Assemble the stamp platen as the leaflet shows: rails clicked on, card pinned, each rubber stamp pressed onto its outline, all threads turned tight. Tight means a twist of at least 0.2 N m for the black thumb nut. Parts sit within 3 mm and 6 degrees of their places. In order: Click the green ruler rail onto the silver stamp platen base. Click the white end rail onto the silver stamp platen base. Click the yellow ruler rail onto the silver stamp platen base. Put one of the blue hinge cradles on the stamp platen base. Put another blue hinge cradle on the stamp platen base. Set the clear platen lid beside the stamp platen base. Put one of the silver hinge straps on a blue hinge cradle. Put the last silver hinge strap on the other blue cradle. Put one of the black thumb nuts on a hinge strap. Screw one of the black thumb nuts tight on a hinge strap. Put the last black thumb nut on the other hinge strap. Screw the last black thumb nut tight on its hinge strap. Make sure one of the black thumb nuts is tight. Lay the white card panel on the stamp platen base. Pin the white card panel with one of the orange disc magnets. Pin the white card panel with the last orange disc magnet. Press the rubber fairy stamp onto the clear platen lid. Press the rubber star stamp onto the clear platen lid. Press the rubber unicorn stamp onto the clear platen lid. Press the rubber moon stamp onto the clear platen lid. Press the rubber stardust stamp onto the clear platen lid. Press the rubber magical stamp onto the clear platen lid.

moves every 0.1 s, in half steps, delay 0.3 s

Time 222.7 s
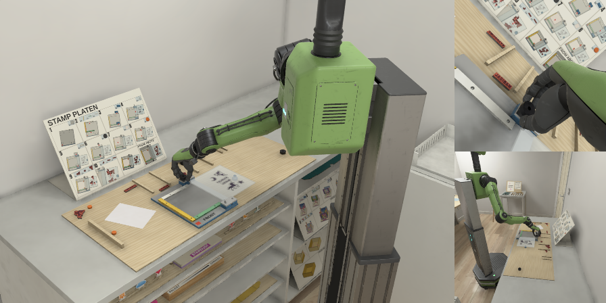C530 R463758655503599513423494564019t515530624i524565626m506563625r490540565e549685636

R501498502489598505500t503517495
R499498502494598500500i498491497r500500497
R499498502497598497500
R498498501500598494500r500501497
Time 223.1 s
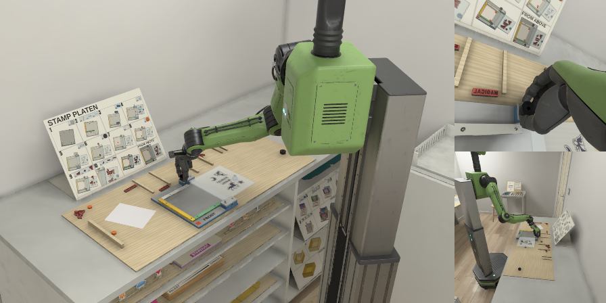C530 R463758655500600498483502599018t514530624i524564626m506562625r490540561e538690629

R498498501505598496500
R500498500512594499500
R499498498514580498500i499492498r500501499
R498498501512568497500
